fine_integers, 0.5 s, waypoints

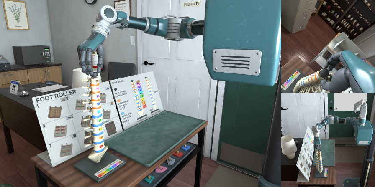R 512 138 406, 0 0 -100, -17 99 0, 33, tips 15 23 124, 24 71 125, 6 71 125, -10 40 66, -21 39 59. Base. Camera -90 606 522, 61 -75 -27, -78 -63 -1
51182,13782,40592,-2676,31289,70,3315,1463,2288,12387,2380,7088,12506,605,7119,12539,-963,4048,6561,-2146,3892,5928,0,0,0

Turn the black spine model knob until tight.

51053,13907,40458,-17543,25986,115,3348,1475,2274,12389,2379,7092,12504,605,7177,12464,-966,4062,6566,-2127,3891,5931,8,0,-3
